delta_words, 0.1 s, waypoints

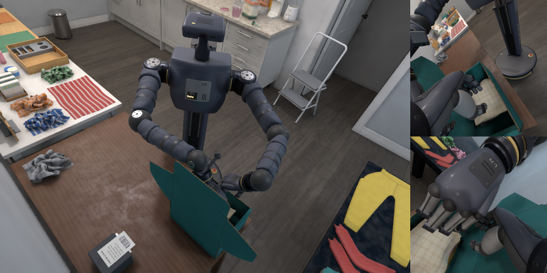R 129 855 455, -2 99 -13, 75 -7 -66, 32, tips 16 23 124, 21 70 125, 4 70 125, -13 70 121, -28 72 109. L 202 856 536, 6 100 -3, 75 -7 -66, 31, tips 15 -24 124, 21 -70 125, 4 -70 125, -12 -71 121, -28 -72 109. Base. Camera 1057, 8 71 70, 99 -11 0

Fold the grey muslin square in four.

R left 5 up 10 away 9 open 9t499493500i500507500m500507500r500508500l500508500 L right 1 up 11 away 5 tipaway 0 open 6t500505500i500495500m500495500r500495500l500495500 B500500501
